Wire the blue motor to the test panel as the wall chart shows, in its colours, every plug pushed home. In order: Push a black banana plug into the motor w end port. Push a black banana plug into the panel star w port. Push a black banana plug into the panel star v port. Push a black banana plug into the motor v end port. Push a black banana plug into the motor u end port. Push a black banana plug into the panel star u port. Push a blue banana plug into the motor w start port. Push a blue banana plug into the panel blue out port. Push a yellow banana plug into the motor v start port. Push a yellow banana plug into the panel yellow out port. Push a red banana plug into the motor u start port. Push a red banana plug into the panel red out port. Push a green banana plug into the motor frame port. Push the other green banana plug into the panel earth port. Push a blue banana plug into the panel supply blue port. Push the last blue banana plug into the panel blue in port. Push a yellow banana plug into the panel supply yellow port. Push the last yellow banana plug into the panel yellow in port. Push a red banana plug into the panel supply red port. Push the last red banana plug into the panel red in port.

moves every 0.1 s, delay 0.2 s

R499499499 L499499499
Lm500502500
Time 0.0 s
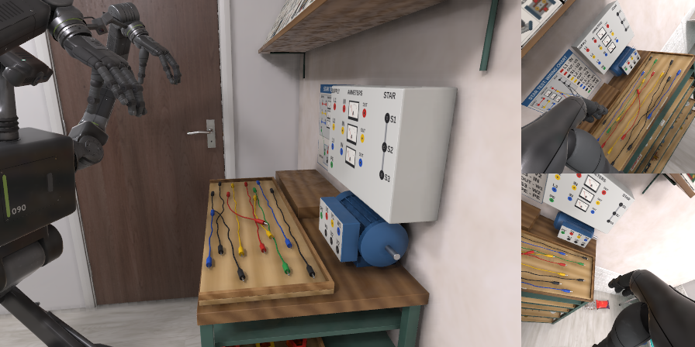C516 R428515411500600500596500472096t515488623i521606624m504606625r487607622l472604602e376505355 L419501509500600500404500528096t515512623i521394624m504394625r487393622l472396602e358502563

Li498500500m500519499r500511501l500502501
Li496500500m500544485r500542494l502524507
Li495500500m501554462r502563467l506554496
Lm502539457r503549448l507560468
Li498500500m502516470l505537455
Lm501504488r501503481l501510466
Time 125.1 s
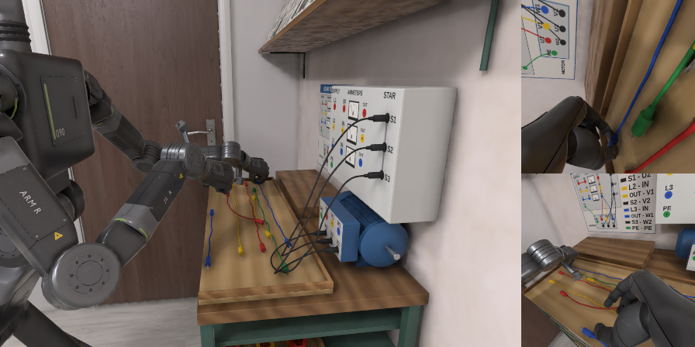C516 R467572466473567569593500537014t515526624i515567626m506543574r490540566l479539560e429576358 L497601560494574567401507484002t513466625i516442627m506456574r490460566l478461559e398567529

L498502499t503488496i502512495
L498502499i502512496m500500497r500500497
Lm500500497r500500497l501499498
L498501499m500500497l501499498
L499494497m500500497r500500497l500500498
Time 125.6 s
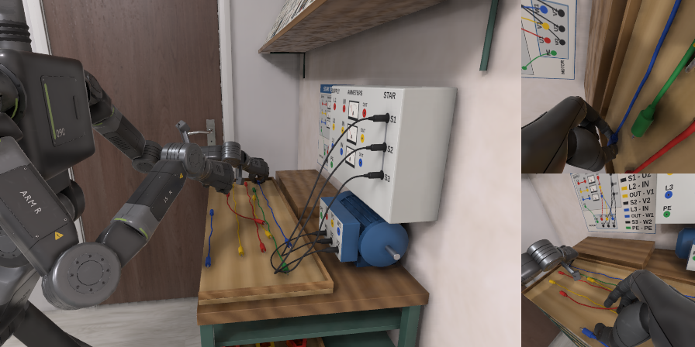C516 R467572466473567569593500537014t515526624i515567626m506543574r490540566l479539560e429576358 L497601560494574567401506484000t513464624i516442626m506456570r490460562l479461556e398567529

L499487495m500500497l500500498
L500480494t502491498i502510497m500500497r500499497l500500498
L500480494t501494499i501507498m500500497l500499498
L500487496t501495499i501506499m500500499l500499500
L499494498t501494498m500500501r499499501
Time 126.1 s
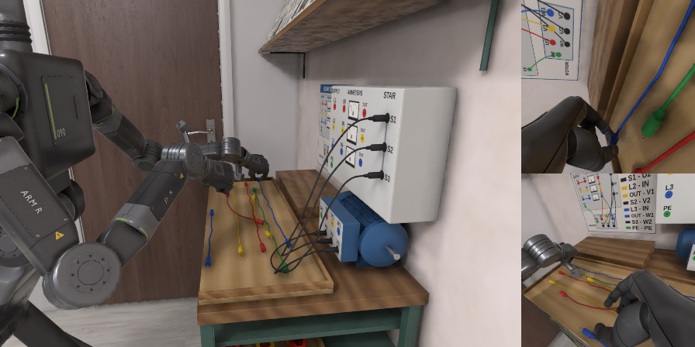C516 R467572466473567569593500537014t515526624i515567626m506543574r490540566l479539560e429576358 L497596559494574567401506484001t513465625i516443626m507456565r490459558l479460553e398566530

Li501506498m500500502l500500502
Lr500500502
hold
hold
L499493498503502499500t501492498
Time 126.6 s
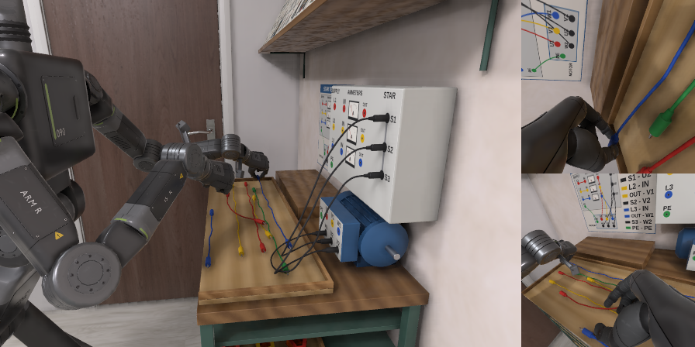C516 R467573466473567569593500537014t515526624i515567626m506543574r490540566l479539560e429576358 L497594558493574567401506484001t513466624i516443626m507456567r490459560l478459554e398566530

L499486497506504498500i500507498r500500499
L498477494510507497500i501507498l501500499
L497468491513510497500
L496458487515512496500
L496451483515512496500
